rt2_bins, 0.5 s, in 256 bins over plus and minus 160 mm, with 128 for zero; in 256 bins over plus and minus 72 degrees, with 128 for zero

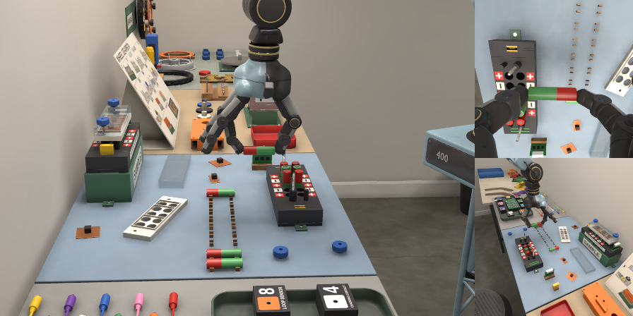R 555 -174 162, 3 -2 -100, 93 -36 4, 61, tips 0 -45 176, 30 105 171, 0 39 178, -30 110 168. Camera 1043 862 558, -37 -86 -35, -92 39 0

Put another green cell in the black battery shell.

0 108 164 62 128 128 129 178 128 128 128 128 128 128 128 128 128 128 127 128
